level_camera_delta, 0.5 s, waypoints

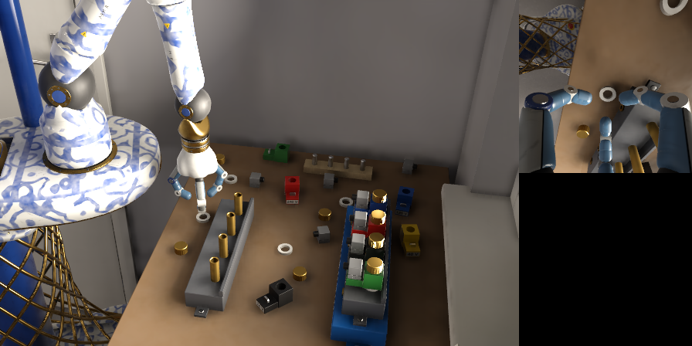R -136 892 1152, 0 100 1, 94 0 -35, 43, tips 0 -30 133, 25 15 133, -25 15 133. Base. Camera 1758, 0 58 82, 100 0 0

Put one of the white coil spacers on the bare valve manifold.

R501542496500502500501t500500500i500500501m500500500 B500500500
